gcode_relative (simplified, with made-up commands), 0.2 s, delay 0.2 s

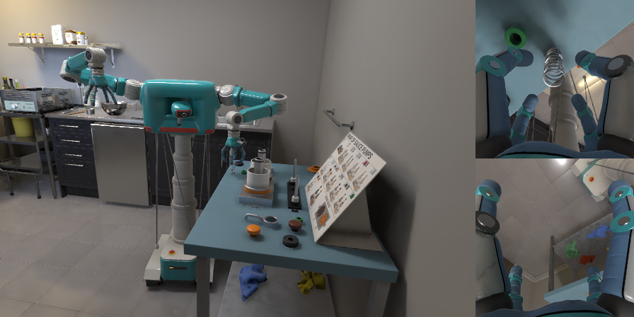R 328 -332 339, 0 0 -100, 0 100 0, 126, tips 0 -73 123, 72 0 123, 0 72 123, -72 0 123. L 347 324 74, 0 0 -100, 99 -13 0, 62, tips 0 37 124, 38 0 123, 0 -38 123, -38 0 123. Base. Camera 1696 339 500, -96 1 -29, -1 100 4

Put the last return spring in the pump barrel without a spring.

T2 G91 G1 X0.3 Y0.0 Z-0.6 A0.0 B0.2 C0.0 S42.8
T2 M100 (thumb) 0.0 -1.7 -0.5
T2 M100 (index) -1.6 0.0 -0.5
T2 M100 (middle) 0.0 1.6 -0.5
T2 M100 (ring) 1.6 0.0 -0.5
